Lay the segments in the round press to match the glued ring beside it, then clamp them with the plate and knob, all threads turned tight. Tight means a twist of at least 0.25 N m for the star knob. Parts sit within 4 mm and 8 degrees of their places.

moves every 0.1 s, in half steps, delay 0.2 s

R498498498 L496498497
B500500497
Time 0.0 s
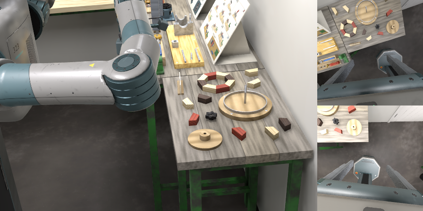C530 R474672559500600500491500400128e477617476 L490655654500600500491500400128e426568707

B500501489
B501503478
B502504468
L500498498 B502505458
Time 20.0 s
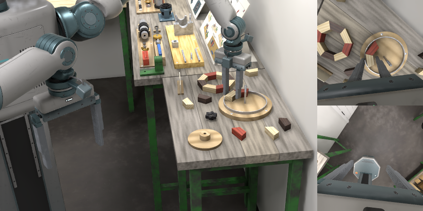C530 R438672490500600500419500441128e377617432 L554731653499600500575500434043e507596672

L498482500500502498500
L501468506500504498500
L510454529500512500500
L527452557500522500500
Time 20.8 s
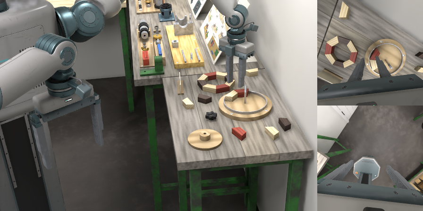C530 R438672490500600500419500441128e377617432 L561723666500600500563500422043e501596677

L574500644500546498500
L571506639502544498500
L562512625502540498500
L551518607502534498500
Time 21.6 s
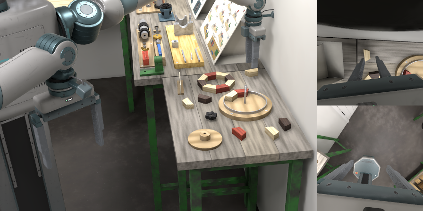C530 R438672490500600500419500441128e377617432 L582726705499600498524499403043e510623676

hold
hold
hold
L496500501
L496508501
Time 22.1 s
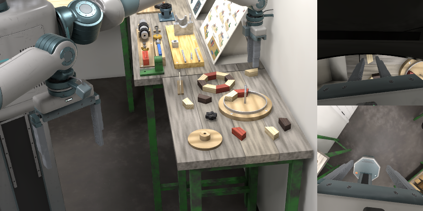C530 R438672490500600500419500441128e377617432 L583727707500600499523499403043e512625675

L496518501
L496526501
L496530501
L496530501
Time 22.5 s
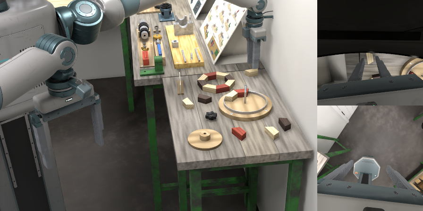C530 R438672490500600500419500441128e377617432 L583730707500600499523499403043e512627674

L496526501
L496518499502502500500
L498512500
hold
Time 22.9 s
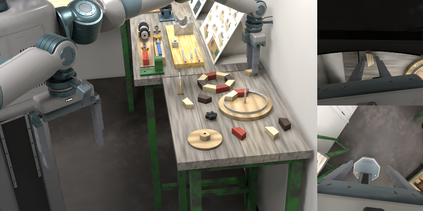C530 R438672490500600500419500441128e377617432 L583735707500600499522500403043e514630672

hold
hold
L496496499500500498460
L496498499500500498460
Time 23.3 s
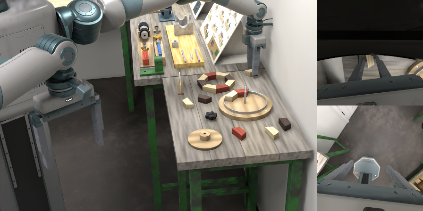C530 R438672490500600500419500441128e377617432 L583736707499600500522500402043e515631671

L496498499500500500469
hold
hold
L496498497
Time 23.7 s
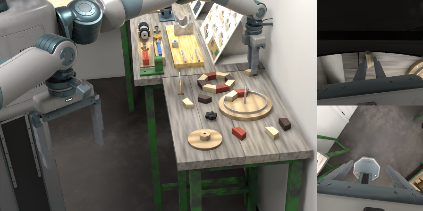C530 R438672490500600500419500441128e377617432 L583736707500600500522500402025e515631671

hold
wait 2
L496484499
L495468497500502500500
L493442486498514500500
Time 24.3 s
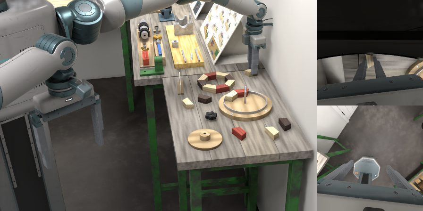C530 R438672490500600500419500441128e377617432 L583736707499600500522500402025e515631671

L490420471498528500500
L485418436498546500500
L480430398500560500500
L479454367500568498500
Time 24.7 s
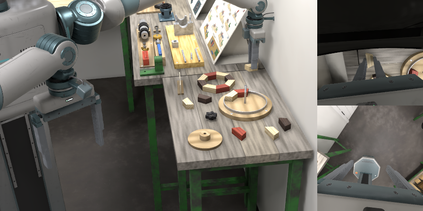C530 R438672490500600500419500441128e377617432 L582725703499600500508500400025e509621677

L478474350498572500500
L475492346498572500500
L475502346498572502500
L476508362498564500500
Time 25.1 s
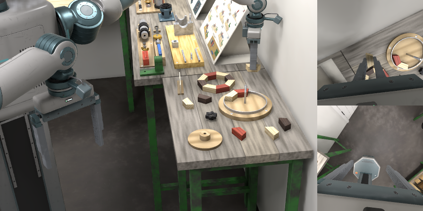C530 R438672490500600500419500441128e377617432 L579719679500600501467501405025e503611681

L478512381498556500500
L483512413498542500500
L488510440498528502500
L492504468498516502500
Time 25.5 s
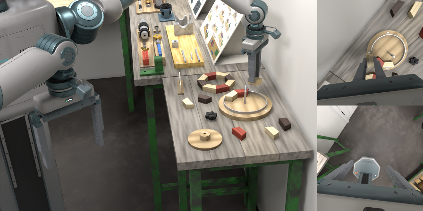C530 R438672490500600500419500441128e377617432 L575722658500600500437501422025e505610679

hold
L497498495
hold
hold
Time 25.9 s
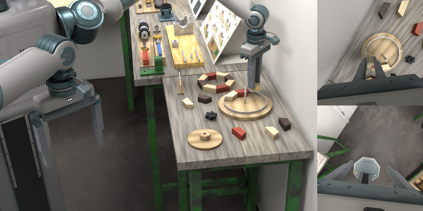C530 R438672490500600500419500441128e377617432 L575722653499600499432499427025e505611679

hold
L498504500
L498512500
L498522500
L498526500
L498528500502498498500
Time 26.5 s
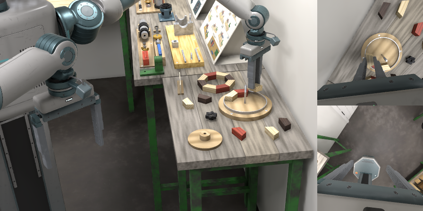C530 R438672490500600500419500441128e377617432 L575724653499600499432499427025e506612678

L498526502
L497520504500496498500
L497514504500494500500
L497510504
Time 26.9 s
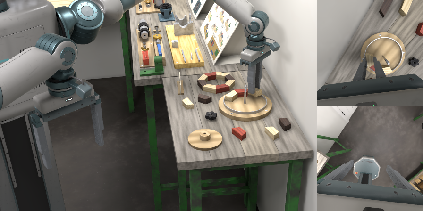C530 R438672490500600500419500441128e377617432 L575729653500600500432500426025e508614677

L497508504
hold
hold
hold
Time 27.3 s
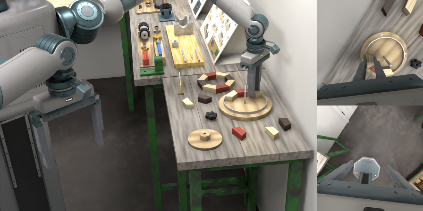C530 R438672490500600500419500441128e377617432 L575731654500600500434500425025e509615677

hold
L498498500500500500518
hold
hold
hold
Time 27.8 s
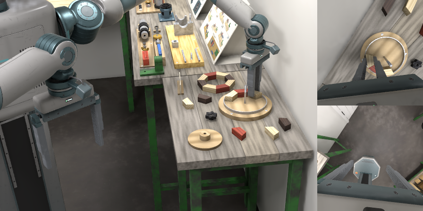C530 R438672490500600500419500441128e377617432 L575731654500600500434500425043e509615677

L496494499
L496482501
L493468503
L472456508500498500500
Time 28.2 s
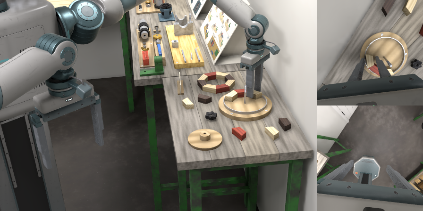C530 R438672490500600500419500441128e377617432 L575731654500600500434500425043e508614677

L444452515500496500500e452458533
L401460516500494500500e434446543
L366474515500494500500e424434543
L342490512500494500500
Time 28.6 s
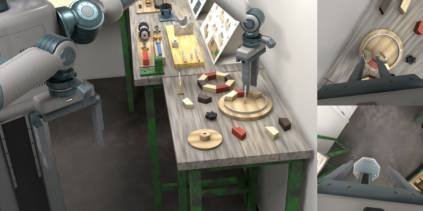C530 R438672490500600500419500441128e377617432 L567724656500600500436500423043e501608682

L339500509498492500500
L351510508
L372518506498494502500
L405518505
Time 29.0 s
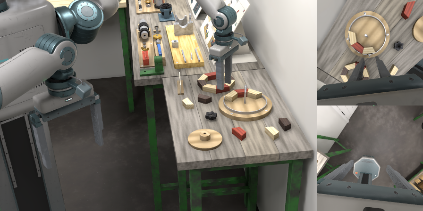C530 R438672490500600500419500441128e377617432 L541723658501600500439501421043e488596687

L436514503500496502500
L465508501
hold
hold
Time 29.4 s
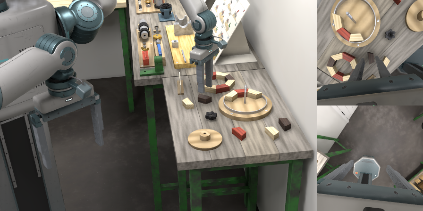C530 R438672490500600500419500441128e377617432 L529726658500600500441500420043e485592688

hold
L496508501
L496518501
L496530501500502500500e516524499
L498534502
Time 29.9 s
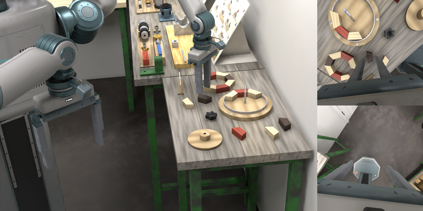C530 R438672490500600500419500441128e377617432 L528727658500600500441500419043e485593688

L498532500
L498526502
L496520499
L496514499
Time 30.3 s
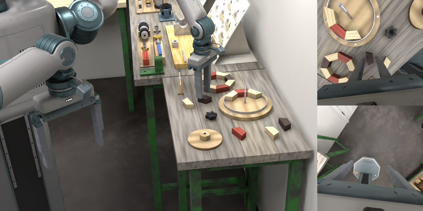C530 R438672490500600500419500441128e377618432 L528733658500600500440500420043e488596687

L498508500
hold
hold
L498498502500500500460
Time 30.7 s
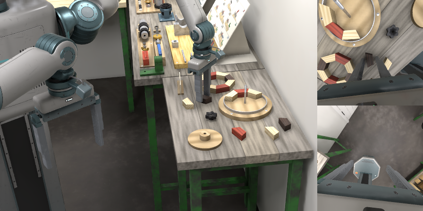C530 R438672490500600500419500441128e377618432 L528736658500600500440500420043e490598687

L498498502500500500460
L498498502500500500460
L498498500500500500490
L498498500500500500490
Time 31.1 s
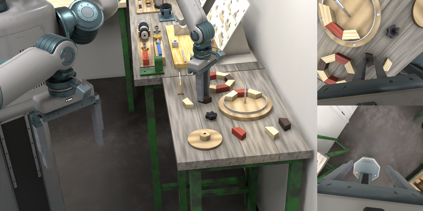C530 R438672490500600500419500441128e377618432 L528736658500600500440500420025e490598687

L498498500500500500490
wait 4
L498484502
L500464500500502500500
L516434501500514500500
L539414500500532500500
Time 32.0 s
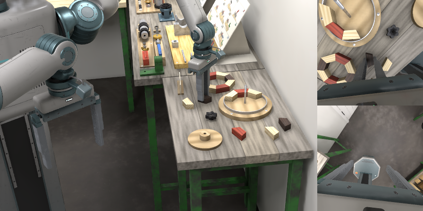C530 R438672490500600500419500441128e377618432 L528734658500600500440500420025e489596687

L580420498500548500500e491498506
L617438496500558500500
L645466491498562500500
L658486488500564500500
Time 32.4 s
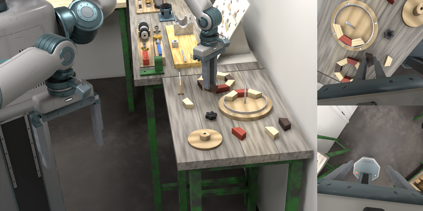C530 R438672490500600500419500441128e377617432 L539721658499600500423500436025e486595688

L660496478500564498500
L652502466501564496500
L627506449501558496500
L593512438501550496500
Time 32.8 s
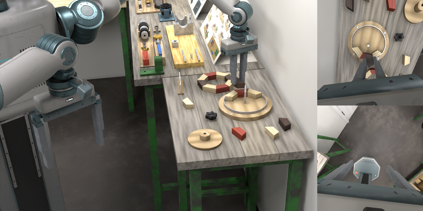C530 R438672490500600500419500441128e377617432 L567720655499600500405498469025e500607683

L551512441500536498500
L520510453500524498500
L503504474500514498500
hold
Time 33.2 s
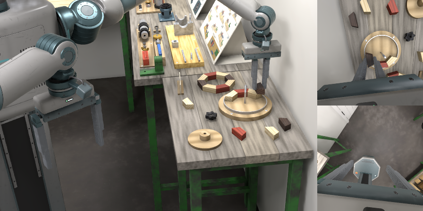C530 R438672490500600500419500441128e377617432 L579722645499600500400499493025e509616676

L496498497
hold
hold
L498506502
L499512504500502500500
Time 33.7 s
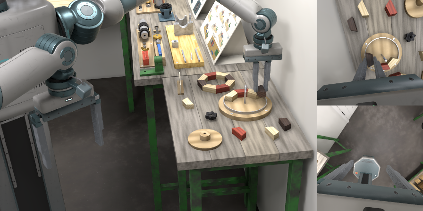C530 R438672490500600500419500441128e377617432 L579722644500600500400500496025e510616676

L499522504
L500526502
L498528502
L498526502500498498500
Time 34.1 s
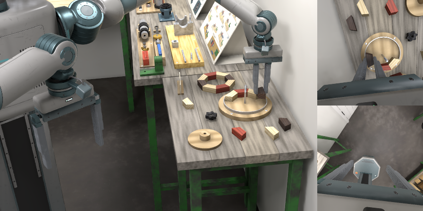C530 R438672490500600500419500441128e377617432 L579726644500600500400500497025e511617675

L498520502500496498500
L498516502500494500500
L500510502500494500500
L500508502
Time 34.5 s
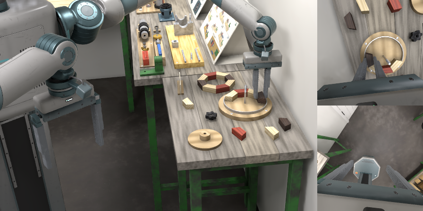C530 R438672490500600500419500441128e377617432 L579730644500600500400500495025e512618674

hold
hold
hold
L498498502500500500518
hold
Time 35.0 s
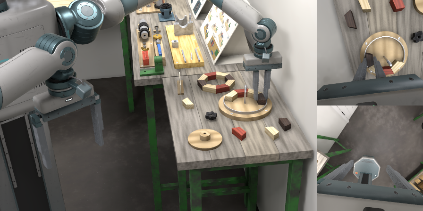C530 R438672490500600500419500441128e377617432 L580731644500600500400500493025e513619673

hold
L498496500
L498488500
L498478500
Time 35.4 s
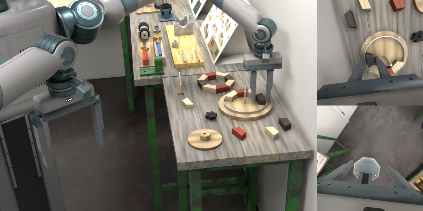C530 R438672490500600500419500441128e377617432 L580732645500600500400500493043e513619673

L502466490500498498500
L508456471499498496500
L520456441500494492500
L534464407500492490500
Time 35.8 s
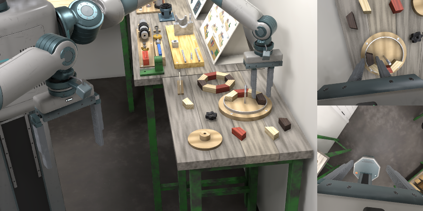C530 R438672490500600500419500441128e377617432 L580727643501600500400501493043e512618674

L543480382500490488500
L548496369501492486500
L546506377501492486500
L541512392499492487500
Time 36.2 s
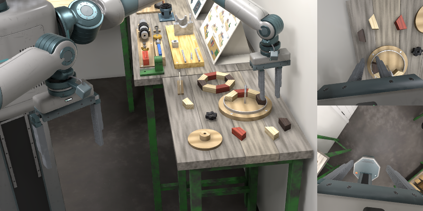C530 R438672490500600500419500441128e377617432 L587723625507600501401507488043e517622669

L529512418500494490500
L520510443499496494500
L509506465499498496500
L503502484
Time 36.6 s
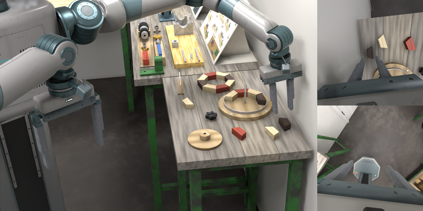C530 R438672490500600500419500441128e377617432 L593726609513599501402513484043e523630661

hold
hold
hold
L498508502
L498518502
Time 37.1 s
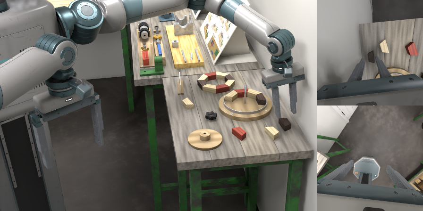C530 R438672490500600500419500441128e377617432 L594726607514599501402514483043e524631660

L498528502
L500530502
L498530502
L498526500
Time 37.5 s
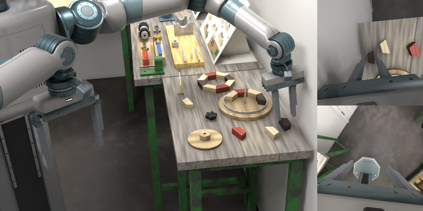C530 R438672490500600500419500441128e377617432 L594731607514599501402513483043e524632659

L496520499
L498512500
L498506502
hold
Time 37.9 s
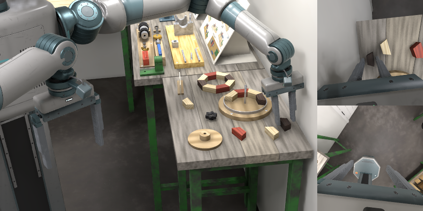C530 R438672490500600500419500441128e377617432 L594735607513599501402513484043e525634658

hold
L498496500500498500460
L498498500500498500460
L498498500500500500474
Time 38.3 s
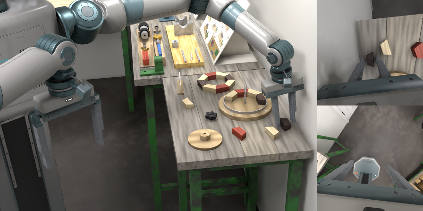C530 R438672490500600500419500441128e377617432 L594735608514599501402513483026e525634657

hold
hold
hold
L498484502
L496466501
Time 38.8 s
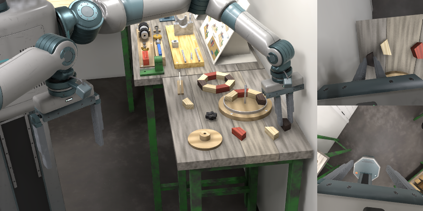C530 R438672490500600500419500441128e377617432 L594735607513599501402513483025e525634657

L484436509
L465416521
L432418543500502500500e454440566
L403436565500504500500
